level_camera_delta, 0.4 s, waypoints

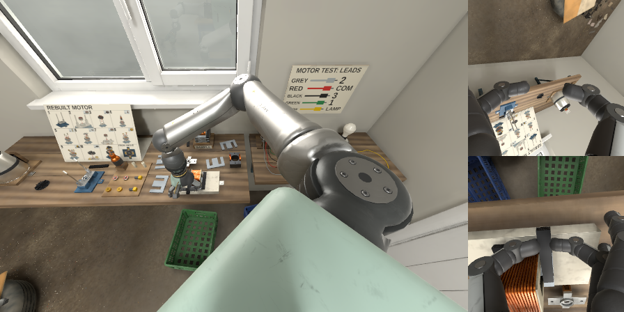R -207 643 354, 0 100 2, -100 0 -2, 10, tips 0 -16 128, 23 78 145, 0 12 130, -23 79 145. L -641 479 -68, -60 77 22, -79 -54 -30, 38, tips 0 29 129, 23 -103 129, 0 -27 131, -23 -101 131. Base. Head -45 49. Camera 676, 0 75 66, 100 0 0

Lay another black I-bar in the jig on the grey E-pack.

R500500500500500500504t500498500i500500500m500502501r500500500 L500500500500500500499t500500500i500501500m500500500r500498498 B500500500
